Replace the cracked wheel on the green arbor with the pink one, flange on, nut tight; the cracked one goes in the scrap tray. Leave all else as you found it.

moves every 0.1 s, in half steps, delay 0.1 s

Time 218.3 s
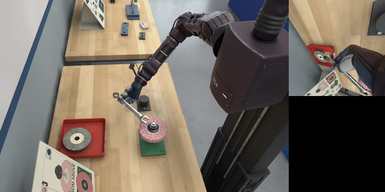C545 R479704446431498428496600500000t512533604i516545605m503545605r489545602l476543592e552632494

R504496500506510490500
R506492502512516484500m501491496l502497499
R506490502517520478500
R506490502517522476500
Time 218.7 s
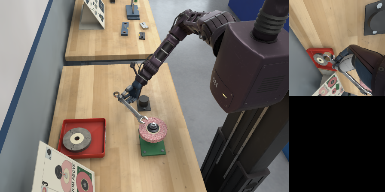C545 R480704447424510435506600507000t512533604i516545605m502545605r489545602l476542592e552628496

R504490504517524474500
R506490504517524472500
R506490502515524472500
R506490504515524472500
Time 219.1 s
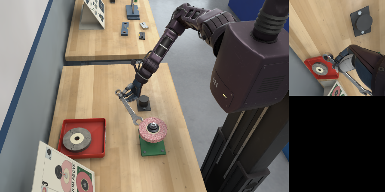C545 R481703448418531451526595516000t512533604i516545605m502545605r489545602l476542592e547623497

R504492504513526472500
R504490504511526472500
R504490502509526472500
R504490504509526472500
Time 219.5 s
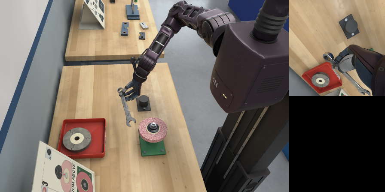C545 R481702450419550469547587517000t511533604i516545605m502546606r489546603l477541592e543621497

R504492504507528472500
R504492504505528474500i500482491r501494498l500499500
R504492504503530474500
R504492504503532476500t504531483m502490494l499500500
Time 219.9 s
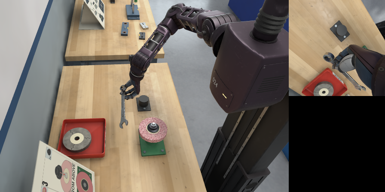C545 R482701452426565487565576510000t511533604i517545605m502546606r489547603l477540592e541624495

R504492504501532478500
R504494506498534482500
R502494508498536484500
R502496508498538488500
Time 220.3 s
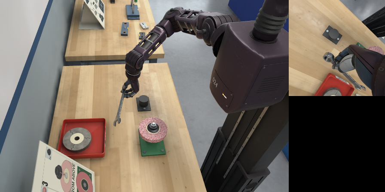C545 R483700455434575504575566493000t511533604i517545605m502546606r489547603l476540592e539627493

R504496508498538492500
R504496508498538496500e496496500
R504498508498538498500e496492502
R504498508500540500500i499483492r501493497l501501500e498496500
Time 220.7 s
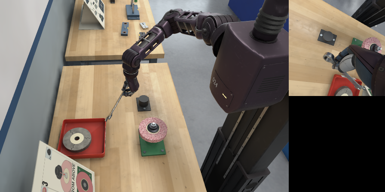C545 R484700457441578520573563472000t511533604i517545605m502546606r489547603l476540592e538628493

R504500508500540500500
R504500508498538500500
R502500508498540500500e494492502
R502500510500540500500i498484492l500499500e492490502
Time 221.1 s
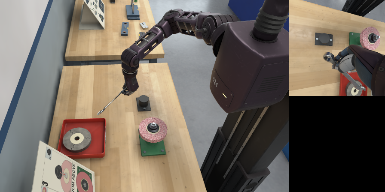C545 R485700460449578535563562453000t511533604i518545605m502546606r488547603l477541592e538628492

R500502510500540500500e494496500
R500504510500538500500
R500504508500538502500
R500504510500538502500
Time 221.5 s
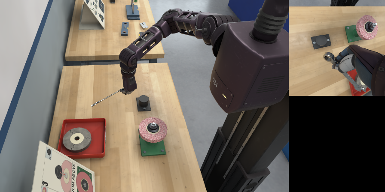C545 R485701463461578548548562438000t511533604i517545605m502546605r488546603l477540592e537628492

R500506508500538502500
R498508508500540500500e494500498
R498508508500540500500e492498498
R498508512500540502500
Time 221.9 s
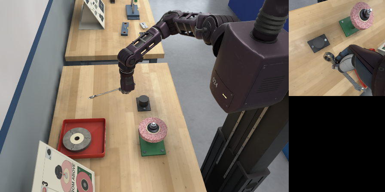C545 R485703466476578557529562427000t511533604i517545605m502546605r488546603l477540592e536629491

R498510510500538502500
R498510510500538502500
R496510510500538502500
R496512510500540502500
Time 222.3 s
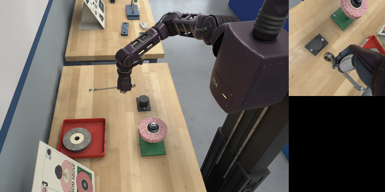C545 R485705468492578562508562422000t511533604i517545605m502546605r488546603l477540592e536631490

R496514510500540500500
R496514512500540500500
R496514512502538502500
R494514510502538502500
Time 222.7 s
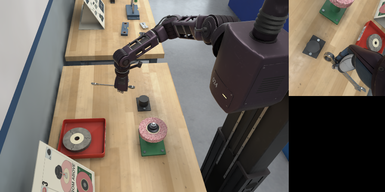C545 R484708471509578562486562423000t511533604i517545605m502546605r488546603l477540592e536634489

R494514510502538500500
R494516512500538500500t504530484i499483492m502489495l500501500e490506492
R494516514502540502500e488502494
R494518514502540502500e490506492
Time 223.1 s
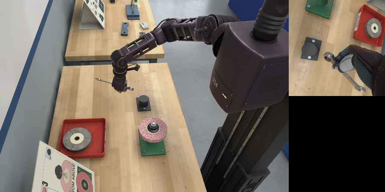C545 R483712474526578557466563430000t512533604i519545605m502546606r488546603l477541592e534636487

R494518510502540500500
R496518510500538500500i497485493m502489494r502493497l500499500
R494518512502538500500
R494520514502538502500
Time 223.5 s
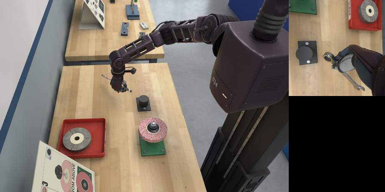C545 R483716476542577548449564442000t512533605i519545605m502546606r489546603l477540592e533639484

R494520514502540500500
R494518512502538500500
R494516512502536500500t504531484i497484492l500501500
R496516510502532500500
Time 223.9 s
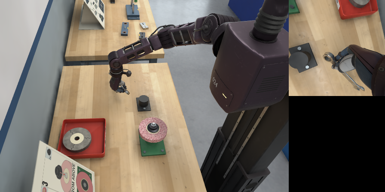C545 R481720479554577536436564459000t512533605i519545605m502546606r489546603l477540592e531642481

R496514510502528500500
R498512508502524500500
R498508506502520500500
R498506504502512500500
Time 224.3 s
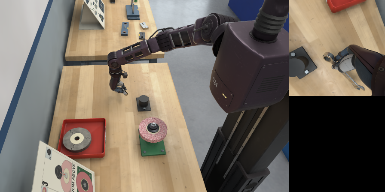C545 R481723481560576526430565471000t512533605i519544605m502546606r489546603l477541592e529644478

hold
hold
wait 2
R502498498502502500500
hold
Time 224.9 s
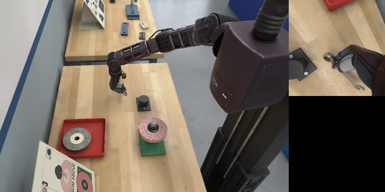C545 R481724481560576525429565473000t512533605i519544605m502546606r489546603l477541592e529644478

hold
Rt505531483m502488493l500499500
hold
hold
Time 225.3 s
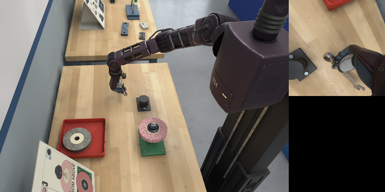C545 R481724481561576525429565473000t512533605i519544605m501545606r489546603l477541592e529645478

hold
Rt504531483m503488492l500501500
R500496498
Ri497484491m501490494
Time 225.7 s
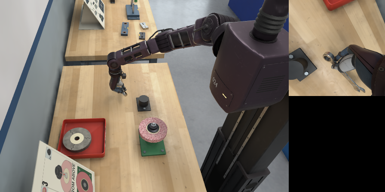C545 R481724481561576525429565473000t513532605i519544605m505545605r489545603l477541592e529644478

Rm497495498l500499500
hold
Ri498484492m500491495r501493497
Rm501489494l500501500
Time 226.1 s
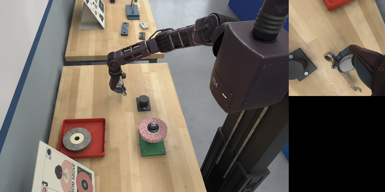C545 R480723481561576525429565473000t513533605i518545605m503546606r489545603l477540592e529644478

R502502498504498502500
R502510498512496502500
R502518496516494502500m500491495l500499500
R500520496518492504500
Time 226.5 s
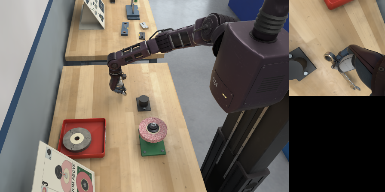C545 R481725481559575529429566475000t513533605i519545605m505545605r489545603l477541592e529645477

R502520496518494504500
R502520496518494504500
R502518496516494504500
R502516496512494504500
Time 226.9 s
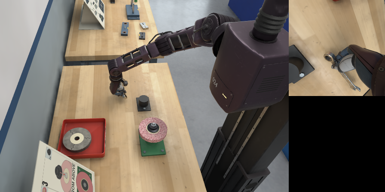C545 R480729481556573540428567480000t513533605i519545605m504546605r489545603l477540592e529648475

R502516496510496502500
R502516498508498502500
R500514498t501517494i498492497m500495498r501496498l500501500
R502506498502498500500t501500500i500499500m500499500r500499500l500501500
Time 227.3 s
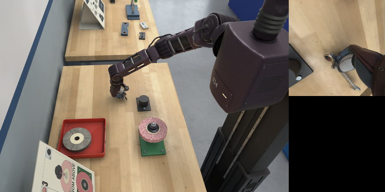C545 R481733481554571546428567482000t513533605i519545605m504546605r489545603l477540592e529650473

R502500498t500498500i501502500m500502500r500502500l500502500
Rt500497500i501504500m500504500r500504500l500504500
Rt500494499i500507500m500507500r500506500l499510500
Ri499506500m499506499r500506499l499512500
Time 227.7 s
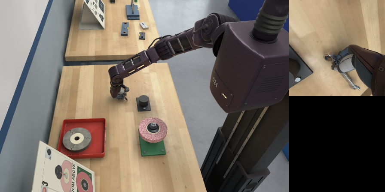C545 R481734481554571546428567481007t513529605i519548605m504549606r489549603l477543591e529650472

Rt500497499i499503500m499503499l500509500
Rm499501500r500502499l500505500
Rt500501500
hold
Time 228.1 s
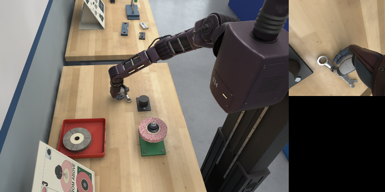C545 R481733481553571546428567481014t513526604i518552605m503553605r489554602l477555592e529650472

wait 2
R490494490i499501500
R480488481500502500500
R477482477
R477476477
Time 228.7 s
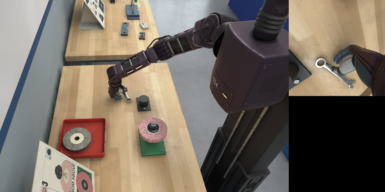C545 R478732479554571546428567482014t513526604i517553605m503553605r489554602l477555592e526650471

R479456477
R483434478t499493500i500506500m500507500r500506500l500507500
R497414476t499481500i500518500m500518500r500516500l499518501e501452546
R515404474t500478500i500521500m500517500r500521500l499518500e502430562
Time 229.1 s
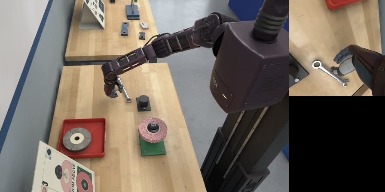C545 R474720474553571546427566482030t512519605i517561605m503561605r489561602l476564593e525645475

R529408477m500515500l501511499e500422560
R533418477l502505499e503428548
R531430481t500498500l501503499e505438538
R524442485l500502499e499450526
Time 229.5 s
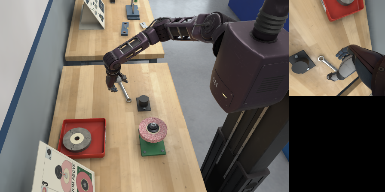C545 R479703470553571546427566482060t513503604i517575605m503575605r489576602l477576591e526630485

R514466490
R506486494
hold
hold
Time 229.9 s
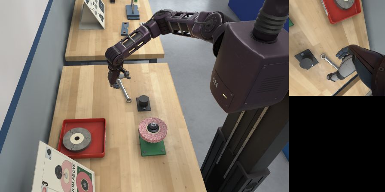C545 R481699469554571546428567482060t513503605i517575605m503576605r489576602l477574592e526627487

hold
hold
hold
hold
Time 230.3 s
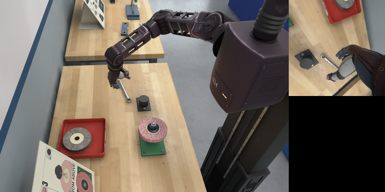C545 R481699469554571546428567482060t513503605i517575605m503576605r489576602l478574592e526627487

hold
hold
hold
hold
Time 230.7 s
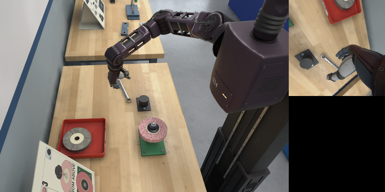C545 R481699469554571546428567482060t513503605i517575605m503576605r489576602l478574592e526627487

done
